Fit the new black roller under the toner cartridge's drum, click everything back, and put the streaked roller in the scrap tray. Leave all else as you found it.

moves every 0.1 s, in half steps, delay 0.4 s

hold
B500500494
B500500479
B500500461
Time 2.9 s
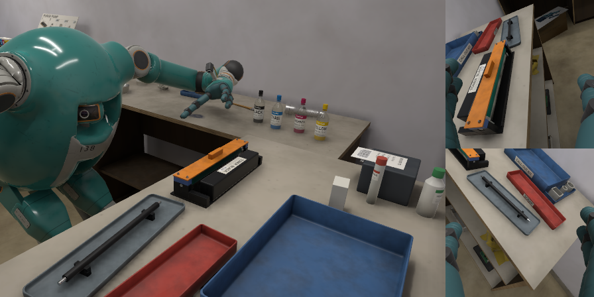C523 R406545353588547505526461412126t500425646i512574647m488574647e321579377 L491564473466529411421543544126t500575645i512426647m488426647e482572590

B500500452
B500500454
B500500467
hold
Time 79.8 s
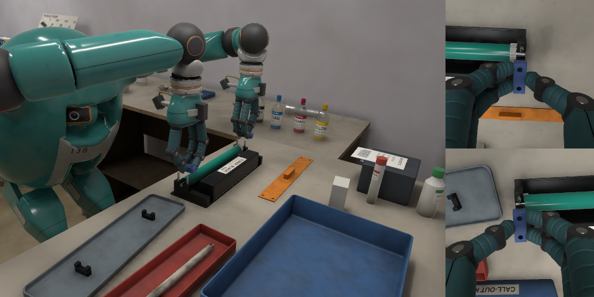C523 R486575404502600501552498585009t500487645i512513646m488513646e421528365 L519575458500600497554502584009t500513645i512487646m488487646e512525534

R500512500 L500512500
R500512500t500514494i500488495m500488495 L500512500
R498512498 L502512502
R498512498 L502512504
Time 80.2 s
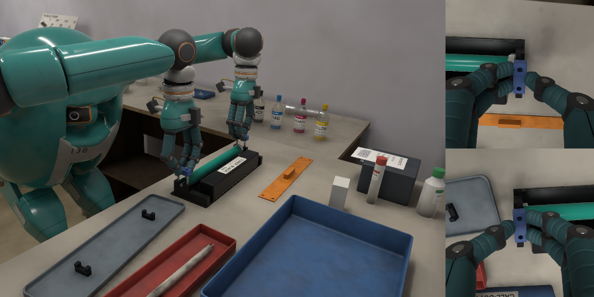C523 R484578405504600502552496586009t500487645i512513646m488513646e419530363 L517577460500600496555503584009t500513645i512487646m488487646e512526536

R500512498 L500512504
R500510498 L500510502
Lt500487494m500512495
L500504502500500500500
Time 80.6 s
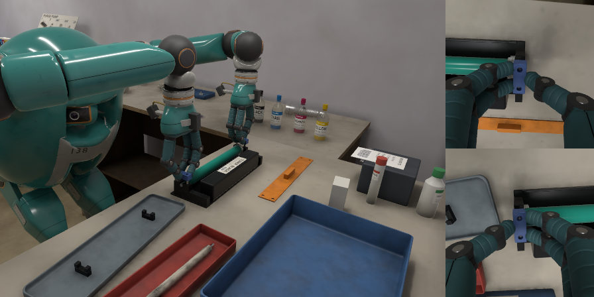C523 R483581405504600502552496586009t500487645i512513646m488513646e419531363 L517580460499600496555504584009t500513645i512487646m488487646e513528537

hold
hold
Rt500507497i500494498m500494498 Lt500493498i500506498m500506498
Rt500501500i500499500m500499500 Lt500499500i500501500m500501500
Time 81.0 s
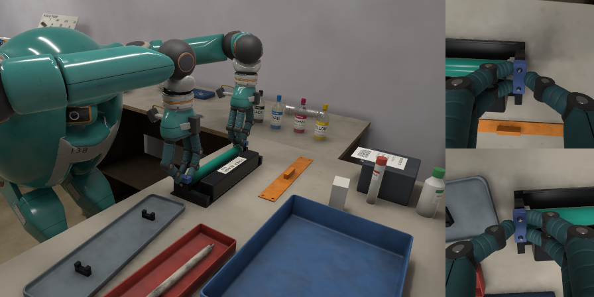C523 R484582405504600502551496586008t500487645i512513646m488513646e419532363 L517581460500600496555504584009t500513645i512487646m488487646e513528537

Rt500498500i500501500m500501500 Lt500501500i500499500m500499500
Rt500497500i500503500m500503500 Lt500503500i500497500m500497500
Rt500496500i500504500m500504500 Lt500504500i500496500m500496500
Rt500492500i500508500m500508500 Lt500508500i500492500m500491500
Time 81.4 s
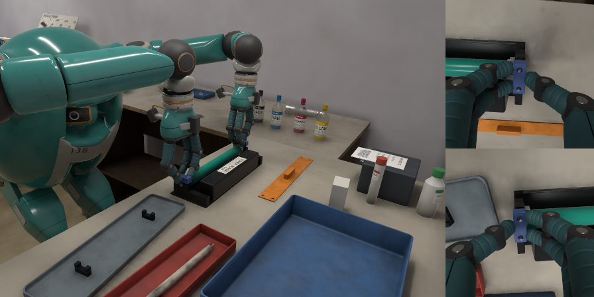C523 R484582405504600502552496586009t500487645i512513647m488513646e419532363 L517581460500600495555504584010t500513645i512487646m488487646e513528537

Rt500492500i500509500m500510500 Lt500507500i500491500m500490500
Ri500509500m500510500 L500504500t500505500i500491501m500490501
Ri500507500m500508500 Li500495500m500495500
Ri500505501m500505501 Lm500497501
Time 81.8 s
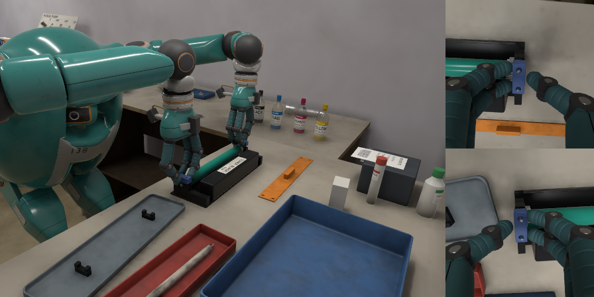C523 R483582405504600502552496586016t500483646i512516646m488516646e419532363 L517581460500600495555504584016t500517645i512484646m488484646e513528537

R500498500 L500498500t500501500i500499501
R500492500 L500494500m500499501
R500484502i500499500m500500501 L500484498
R502474504i500497500m500496500 L498474496i500502500m500502500
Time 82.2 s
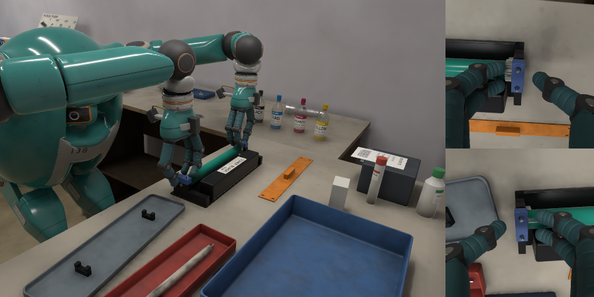C523 R483582405504600502552496586032t500476646i512525646m488526646e419532363 L517581460500600496555504584030t500523645i512476646m488476646e513528537

R507470511502500498500i500496500 L493472489498500502500
R514472521506500497500 L488474479495498507500
R514480523508502499500 L485478475495498507500
R512486519506502499500m500499500 L488484481496500504500
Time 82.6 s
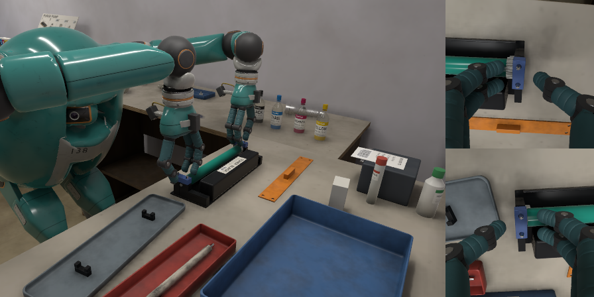C523 R483580405504600502552496586034t500476646i512527647m488527647e419531363 L517579460500600496555504584032t500524645i512475647m488475647e513528537

R507490513 L493492489498500502500
L497498494498500502500
hold
L500500500
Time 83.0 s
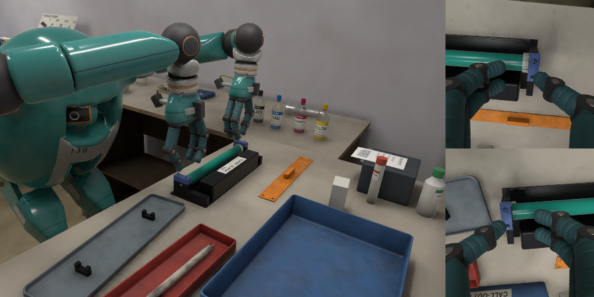C523 R486575409505600506552492585030t500476646i512523647m488524647e421529365 L514574456496600493554508584031t500524645i512477647m488476647e513526534

hold
R500506500 L500506500
R500514500 L500514500
R500522502500500502500 L500522500502500502500
R502524502500502502500 L500524498
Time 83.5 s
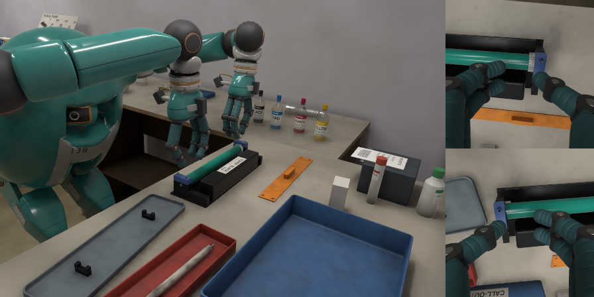C523 R487574410505600506552492585030t500476646i512523647m488523647e422528366 L514573455495600492554510584031t500524645i512477647m488476647e513526533

R502522502 L500522498
R500520502 L500518500
R500518502 L500518500
R500524502 L498526498
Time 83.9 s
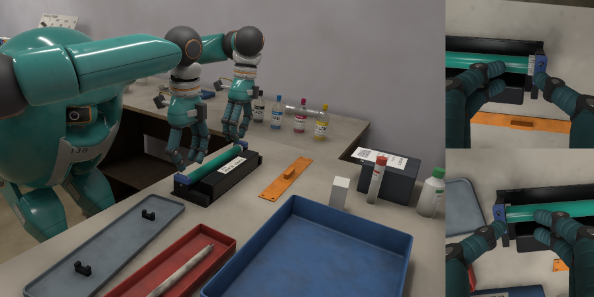C523 R487577411504600507552492585030t500476646i512523647m488523647e422530366 L514576455494600493554509584031t500524645i512477647m488476647e513527533

R502528502 L498530498e500504502
R502534502 L498534498t500502502
R502528502 L498530498
R502520502t500498503 L500520498
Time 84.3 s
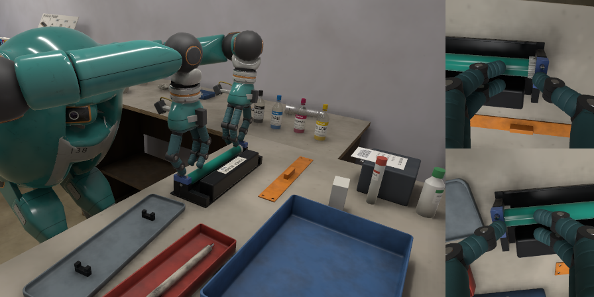C523 R487579411505600506553493584029t500477644i512523647m488523647e423531366 L514578454495600493554509584029t500523644i512477647m488476647e513529533

R500506502 L500508498t500503503
R500492500 L500494500t500503503
R500478500t500498502 L502480502
R500464500 L502466502
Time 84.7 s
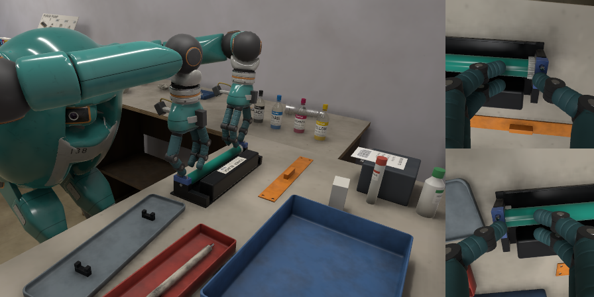C523 R487580411504600505553494584029t500477644i512523647m488523647e423532366 L514579455496600493554508584029t500523644i512477647m488476647e513528533

R498468500t500500499 L500468500t500499500
Rt500501499 Lt500499499
Rt500501499 L500498500t500499499
L500500500
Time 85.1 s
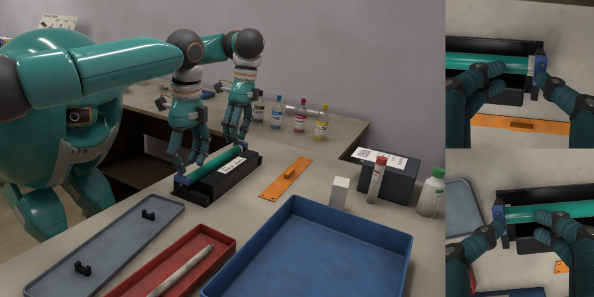C523 R487577411504600506553493584031t500475647i512523647m488523647e423531366 L514576455494600493554509584032t500526647i512477647m488476647e513527533

hold
R500504500
R500514500
R500522500
R500524500
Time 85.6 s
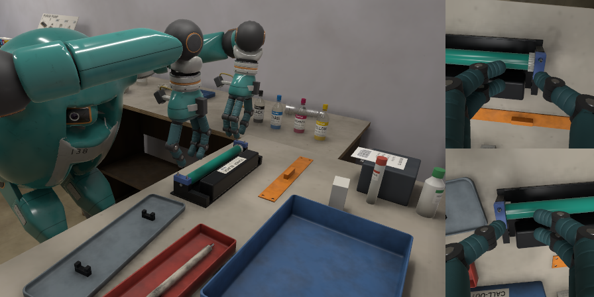C523 R487574411504600506553492584030t500476646i512523647m488523647e423529366 L514573455494600493554509584031t500524646i512477647m488476647e513526533

R500522502
R500520502
R502520502
R502520502
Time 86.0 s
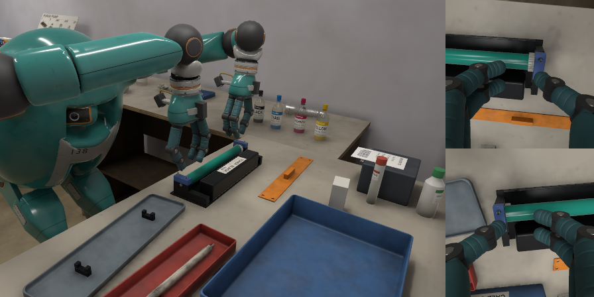C523 R487576411504600507553492584030t500476646i512523647m488523647e423530366 L514573455494600493554509584031t500524646i512477647m488476647e513526533

R502528502
R502534502
R502538502
R502538504t500498502
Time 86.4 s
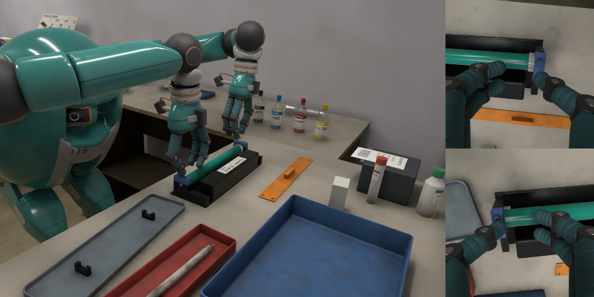C523 R487579411504600506553492584030t500476645i512523647m488523647e423532365 L514573455494600493554509584031t500524646i512477647m488476647e513526533

R502532504
R502520502t500497504
R502506500
R500492500
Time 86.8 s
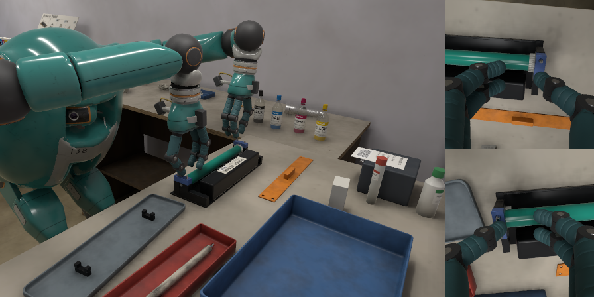C523 R486580411504600505553494584029t500477644i512523647m488523647e423532366 L513573455494600493554509584031t500524646i512477647m488476647e513526533

R500480498
R500466498
R500468500t500501499
hold
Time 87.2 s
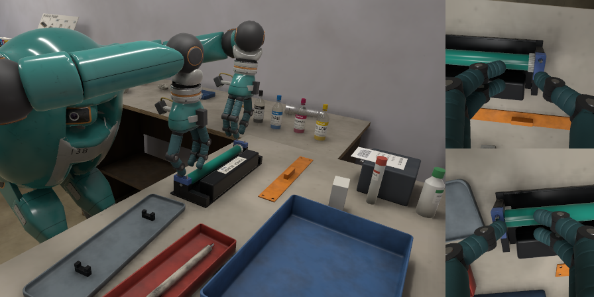C523 R487579411503600505553494585030t500476646i512523647m488523647e424532366 L514573455494600493554509584031t500524646i512477647m488476647e513526533

hold
Rt500500499
Rt500500499
R496498498498498498500 L504500498500506500500t500494500i500506500m500506500
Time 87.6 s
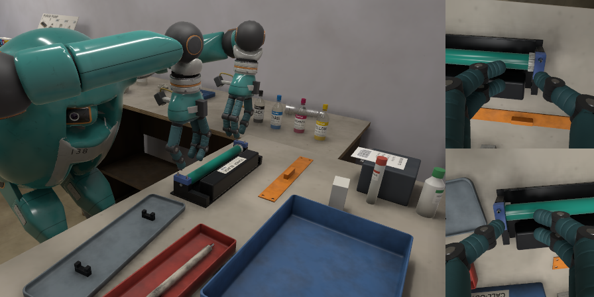C523 R487574411504600506553492584031t500475647i512523647m488523647e423529366 L514573455494600493554509584031t500524646i512477647m488476647e513526533

R491494493495494494500 L513500493502518498500
R484490483491488491500 L526500483501536494500t500498499i500502499m500502499
R475486474488482485500e461482476 L540498474503556492500t500491497i500507498m500507498
R468480465484474480500 L549498469505572491500t500499500i500501500m500502500
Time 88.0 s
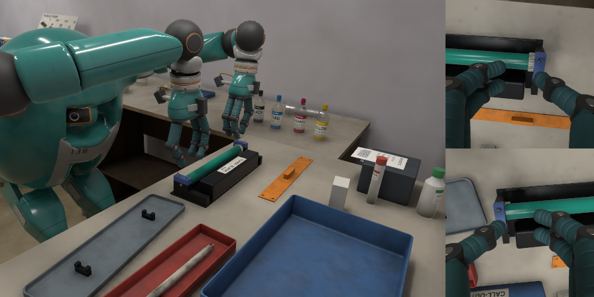C523 R487574411504600506553492584030t500476646i512523647m488523647e423529366 L514573455494600493554509584031t500524646i512477647m488477647e513526533

R460476458479470474500 L555498466503580490500
R455476454477466472500 L555504468503582490500
R455470454477466472500 L553502469503582490500m500499500
R455472452477466474500 L549504469503582492500e493502454
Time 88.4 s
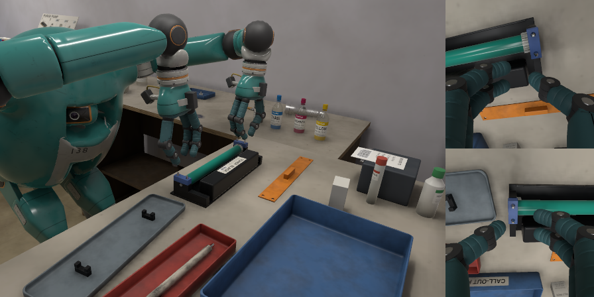C523 R483571406513599500543494590030t500476645i512523647m488523647e418527363 L521572450497600496578505562016t500516644i512484646m488483646e513526527

R455474452477466472500 L549510471501582494500e494502458
R459476456479468474500 L548518473502574496500e492506463
R464478461482472478500 L548526473502564496500
R473482471484478483500 L542528476500548496500
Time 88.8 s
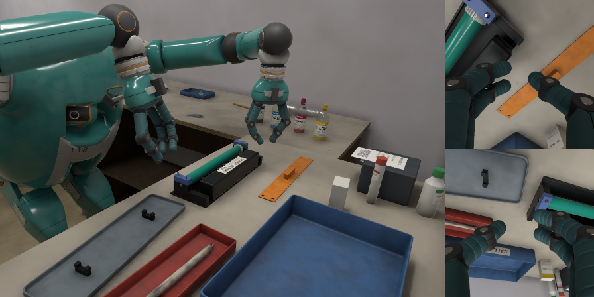C523 R474565396535593490519504598030t500476645i512523647m488523647e401524354 L533573443502600499600498506019t500518646i512483647m488483647e512528516

R482488480489484489500 L530526483500530498500
R489494489495492492500 L517516490500516498500
hold
R500500500500500500500 L502502500
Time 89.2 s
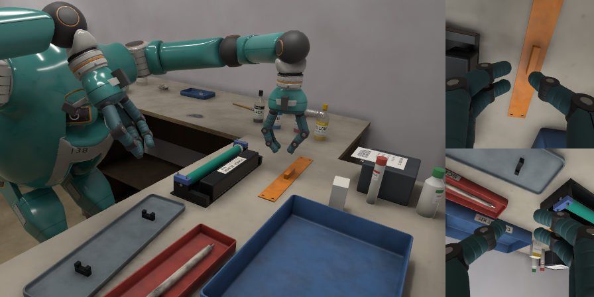C523 R466560387554583487498517598030t500476645i512523647m488523647e378524350 L543577437504600498590496456019t500518646i512483647m488482646e511529507

hold
hold
hold
L500506500m500501500
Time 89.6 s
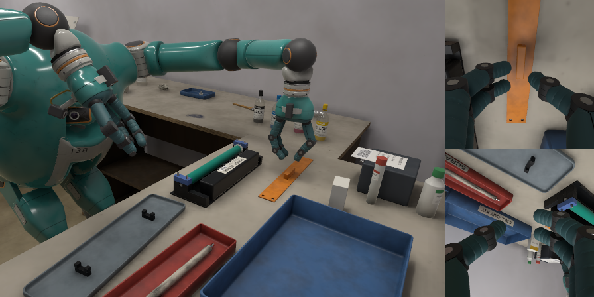C523 R464558385559580487494521598030t500476645i512523647m488523647e370523349 L546580435505600498585495447019t500518646i512483647m488482646e510531503

L500514500
L502524498500502500500
L504530498
L502532500
L502528500
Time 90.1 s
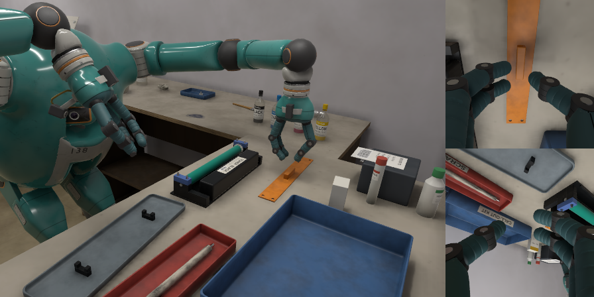C523 R464558385558580487494521598030t500476645i512523647m488523647e370523349 L546580435505600498585495447019t500518646i512483647m488482646e510532503

L502522500
L500518500
L500514500
L500510500
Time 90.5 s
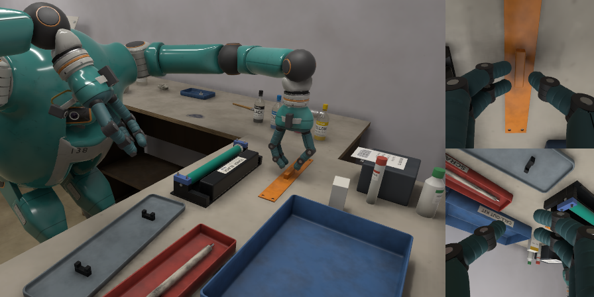C523 R464558385558580487494521598030t500476645i512523647m488523647e370523349 L547587435505600498584495447018t500518646i512483647m488483646e510535503

hold
hold
hold
Lt500495500i500505500m500504500
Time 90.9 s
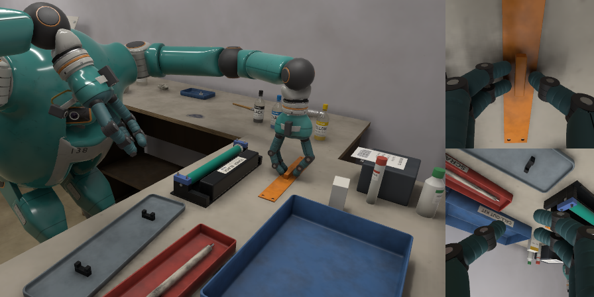C523 R464558385558580487494521598030t500476645i512523647m488523647e370523349 L547590435505600498584495447018t500518646i512483647m488483646e511537503

hold
Lt500494500m500504500
Lt500500499i500505500m500504500
Li500505500m500504500
Li500505500m500504500
Li500505500m500505500
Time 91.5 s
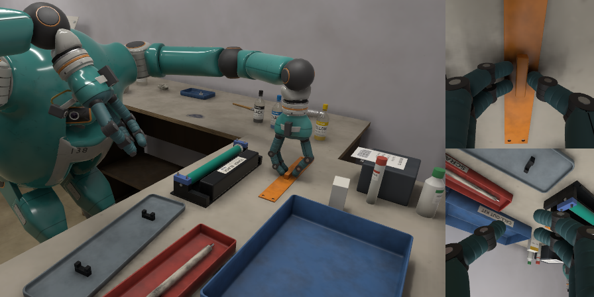C523 R464558385558580487494521598030t500476645i512523647m488523647e370523349 L547590435505600498584495447013t500516646i512486646m488486646e511537503

Li500499500m500505500
Li500501500m500500499
Lt500483493i500511495m500510495
Lt500469483i500523488m500521489
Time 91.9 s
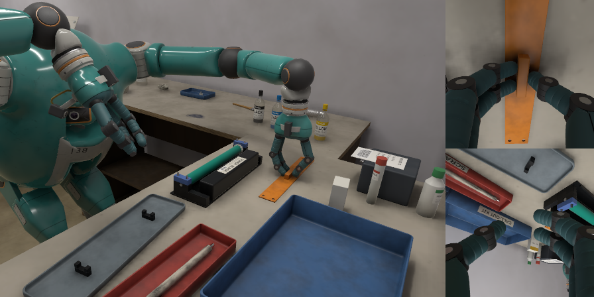C523 R464558385558580487494521598030t500476645i512523647m488523647e370523349 L547590435505600498584495447010t500517646i512490647m488490646e511537503

Lt500461474i500530482m500529483
L498498500
L498492500
L494474501t500464476i500530482m500529483
L486454499
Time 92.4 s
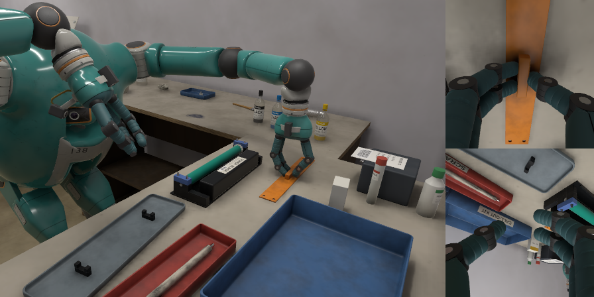C523 R464558385558580487494521598030t500476645i512523647m488523647e370523349 L547591435505600497584495447006t500515645i512492646m488492646e511537503

L474438501
L460430500e499460512
L440436500e498460520
L418452502
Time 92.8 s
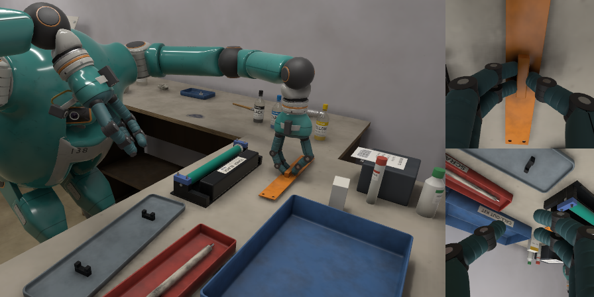C523 R464558385558580487494521598030t500476645i512523647m488523647e370523349 L546588435505600498584495447005t500514644i512492646m488492646e511536503

L402472502500500502500
L394484501
L396494502
L402500502500500504500e499490508
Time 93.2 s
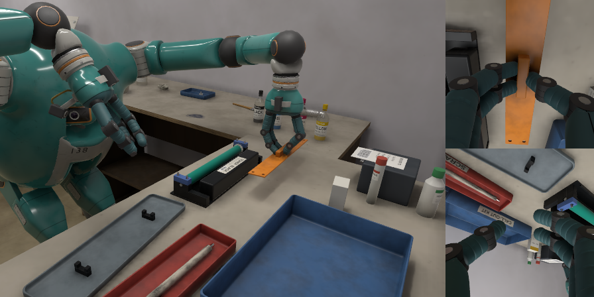C523 R464558385558580487494521598030t500476645i512523647m488523647e370523349 L535573435505600498584494447005t500514644i512492646m488492646e511527508

Re498498500 L408502501
L412502503
R500498500 L426500501
L448506501
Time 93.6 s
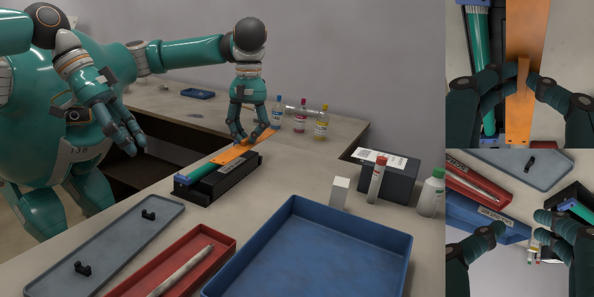C523 R464558385558580487494521598030t500476645i512523647m488523647e370523349 L515570436505600498584495447005t500514644i512492646m488492646e511526511

L470502499
hold
hold
hold
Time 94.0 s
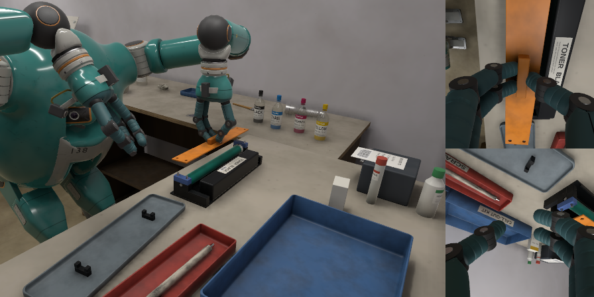C523 R464558385558580487494521598030t500476645i512523647m488523647e370523350 L496571437504600498584496447005t500514644i512492646m488492646e511524510

hold
L508504495502500504500
L517508490503500506500
L523512486505498506500
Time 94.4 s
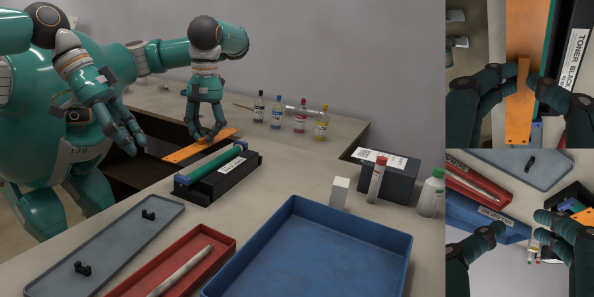C523 R464558385558580487494521598030t500476645i512523647m488523647e370523350 L493571437503600498584496447005t500514644i512492646m488492646e510524509

L525512485505498506500
L521512488505500506500
L517512490502500504500
L510512495
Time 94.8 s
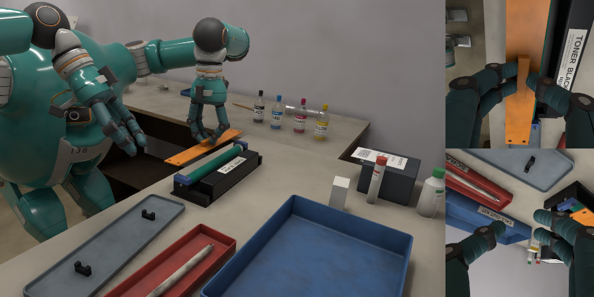C523 R464558385558580487494521598030t500476645i512523647m488523647e370523350 L495572435500600499585499447005t500514644i512492646m488492646e510525508

L502510498
L500508500
L500510500
L500510500
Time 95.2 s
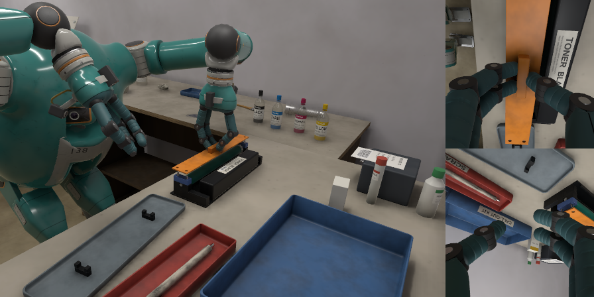C523 R464558385558580487494521598030t500476645i512523647m488523647e370523350 L500575433497600502585504447005t500514644i512492646m488492646e510528505

L500508500
hold
hold
Lt500465477i500530481m500530482
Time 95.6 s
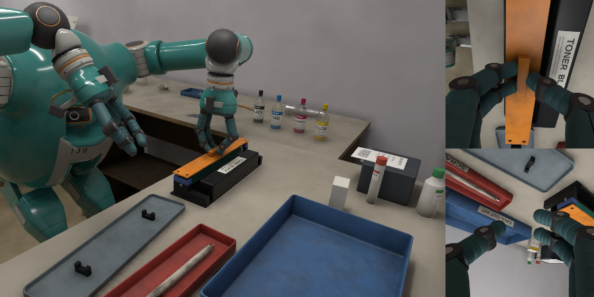C523 R464558385558580487494521598030t500476645i512523647m488523647e370523350 L500577433497600502585504447005t500514644i512492646m488492646e510529505

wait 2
L500506500
L500510500
L500516500502500502500
L500524500
L500530500
L500532500t500464476i500530482m500529482
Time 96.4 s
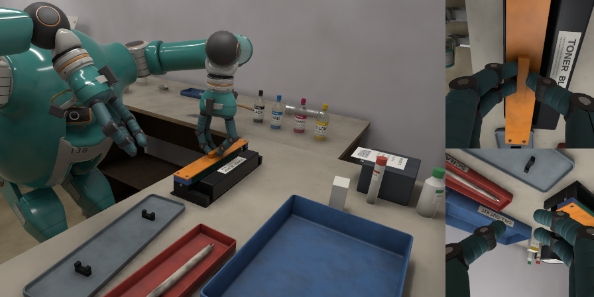C523 R464558385558580487494521598030t500476645i512523647m488523647e370523350 L500578433497600502585503447005t500514644i512492646m488492646e510529505

L500530500
L500522500
L500512500
L500502500
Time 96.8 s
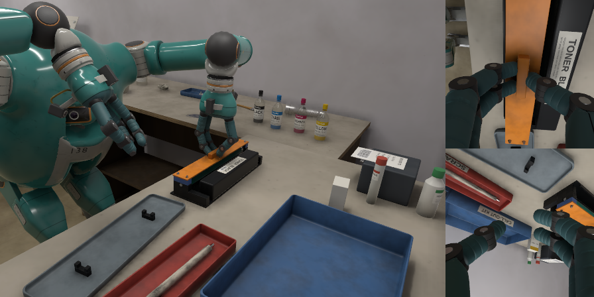C523 R464558385558580487494521598030t500476645i512523647m488523647e370523350 L500578433497600502585503447005t500514644i512492646m488492646e510530505

L500498500
L500494500
hold
hold
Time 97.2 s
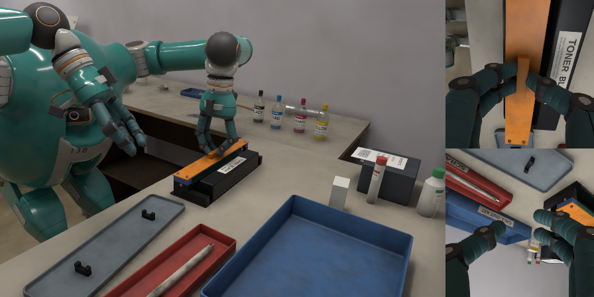C523 R464558385558580487494521598030t500476645i512523647m488523647e370523350 L500578433497600502585504447005t500514644i512492646m488492646e510530505

hold
L498500500
L498506500
L500512500
L500520500
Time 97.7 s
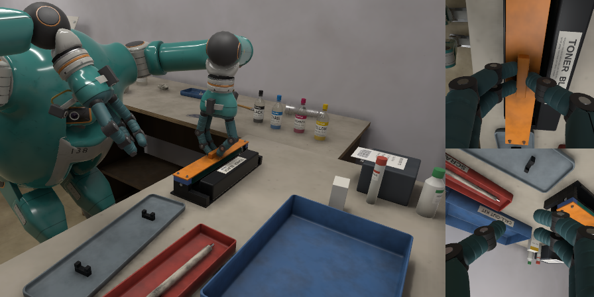C523 R464558385558580487494521598030t500476645i512523647m488523647e370523350 L500578433496600503585505447005t500514644i512492646m488492646e510530505

L500526500
L500534500
L500540500
L500542500
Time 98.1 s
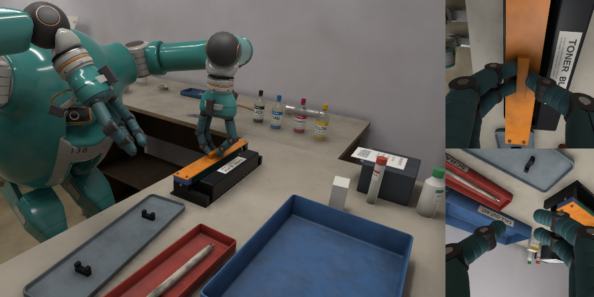C523 R464558385558580487494521598030t500476645i512523647m488523647e370523350 L500578433497600502585504447005t500514644i512492646m488492646e510530505

L500534500
L500524500
L500514500e500500500
L500502500e500490502
L500498500e500492500
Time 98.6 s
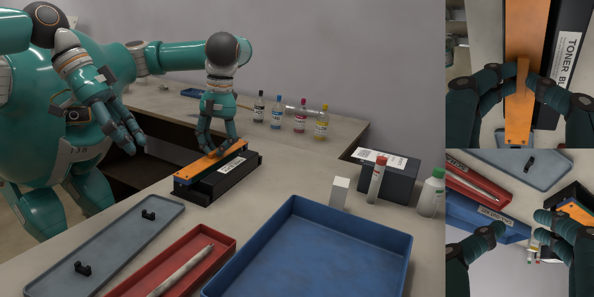C523 R464558385558580487494521598030t500476645i512523647m488523647e370523350 L500578433497600501585503447005t500513643i512492645m488491645e510530505

L500494500e500496500
hold
hold
hold
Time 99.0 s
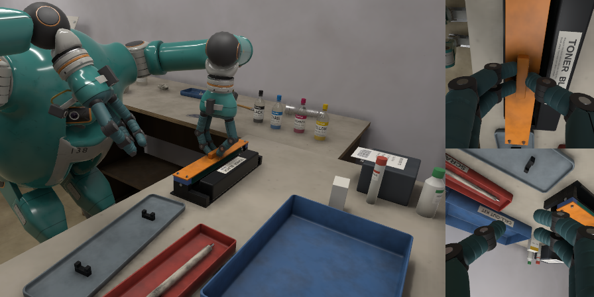C523 R464558385558580487494521598030t500476645i512523647m488523647e370523350 L500578433497600503585504447005t500513643i512492646m488491645e510529505

Rt500492500i500508500m500508500 Lt500480490i500516492m500516492
Rt500490500i500510500m500510500 Lt500499500i500501500m500501500
Lt500501500i500499500m500499500
Lt500502500i500498500m500498500
Lt500503499i500497499m500497499
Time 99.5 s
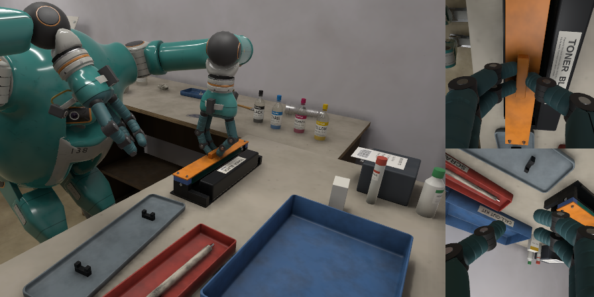C523 R464558385558580487494521598030t500476645i512523647m488523647e370523350 L500578433496600503585505447005t500514644i512492646m488491646e510529505

Lt500508500i500488500m500489500
Lt500518501i500480500m500481500
Li500481500m500482500
Lt500509501i500488500m500488500
